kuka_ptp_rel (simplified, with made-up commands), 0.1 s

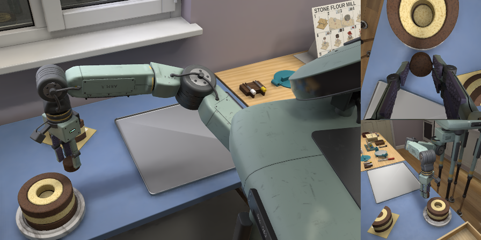R joints -27 112 -88 72 -69 99 -32, 473 536 160, 0 -1 -100, 73 68 0, 43. Torso joints 567. Base. Camera -283 361 872, 77 -14 -62, -16 -99 2

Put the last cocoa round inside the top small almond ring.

PTP_REL {A1 -3.68, A2 -0.25, A3 -0.83, A4 -3.34, A5 -0.44, A6 0.33, A7 0.20}
GRIP(42.8)
